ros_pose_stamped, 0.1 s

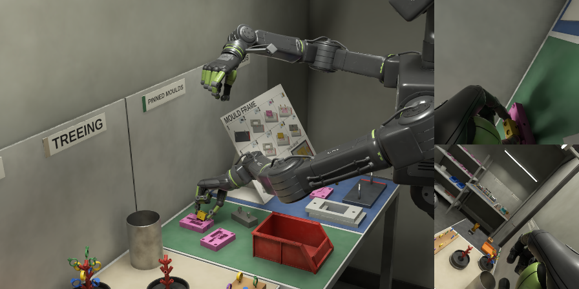R 553 -29 384, 12 42 -90, 14 89 43, 12, tips 17 28 106, 18 67 108, 6 43 74, -10 40 66, -22 39 60. L 617 -38 37, 32 37 -87, -92 34 -20, 11, tips 16 -29 124, 16 -65 125, 7 -45 63, -10 -43 56, -22 -42 51. Base. Camera 125 1388 847, 27 -89 -37, -96 -28 -4
right_pose: {position: {x: 0.5529, y: -0.0293, z: 0.3837}, orientation: {x: 0.080, y: 0.972, z: 0.218, w: 0.042}}
right_gripper: {position: 0.0124}
right_thumb: {thumb_x: 0.0171, thumb_y: 0.0277, thumb_z: 0.1065}
right_index: {index_x: 0.0177, index_y: 0.0668, index_z: 0.1078}
right_middle: {middle_x: 0.0064, middle_y: 0.0433, middle_z: 0.0740}
right_ring: {ring_x: -0.0098, ring_y: 0.0399, ring_z: 0.0659}
right_little: {little_x: -0.0217, little_y: 0.0389, little_z: 0.0598}
left_pose: {position: {x: 0.6172, y: -0.0378, z: 0.0368}, orientation: {x: -0.571, y: 0.780, z: 0.056, w: 0.250}}
left_gripper: {position: 0.0109}
left_thumb: {thumb_x: 0.0164, thumb_y: -0.0289, thumb_z: 0.1236}
left_index: {index_x: 0.0163, index_y: -0.0648, index_z: 0.1253}
left_middle: {middle_x: 0.0066, middle_y: -0.0447, middle_z: 0.0629}
left_ring: {ring_x: -0.0104, ring_y: -0.0428, ring_z: 0.0563}
left_little: {little_x: -0.0219, little_y: -0.0417, little_z: 0.0514}
base: {forward: 0.0000, left: 0.0000, turn_left: 0.000}

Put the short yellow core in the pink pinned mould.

right_pose: {position: {x: 0.5528, y: -0.0291, z: 0.3837}, orientation: {x: 0.080, y: 0.972, z: 0.218, w: 0.042}}
right_gripper: {position: 0.0129}
right_thumb: {thumb_x: 0.0171, thumb_y: 0.0276, thumb_z: 0.1065}
right_index: {index_x: 0.0177, index_y: 0.0667, index_z: 0.1078}
right_middle: {middle_x: 0.0064, middle_y: 0.0433, middle_z: 0.0741}
right_ring: {ring_x: -0.0098, ring_y: 0.0397, ring_z: 0.0653}
right_little: {little_x: -0.0215, little_y: 0.0389, little_z: 0.0599}
left_pose: {position: {x: 0.6162, y: -0.0368, z: 0.0363}, orientation: {x: -0.567, y: 0.786, z: 0.077, w: 0.235}}
left_gripper: {position: 0.0000}
left_thumb: {thumb_x: 0.0192, thumb_y: -0.0526, thumb_z: 0.1149}
left_index: {index_x: 0.0193, index_y: -0.0415, index_z: 0.1162}
left_middle: {middle_x: 0.0066, middle_y: -0.0448, middle_z: 0.0628}
left_ring: {ring_x: -0.0105, ring_y: -0.0431, ring_z: 0.0561}
left_little: {little_x: -0.0212, little_y: -0.0408, little_z: 0.0521}
base: {forward: 0.0000, left: 0.0002, turn_left: 0.000}
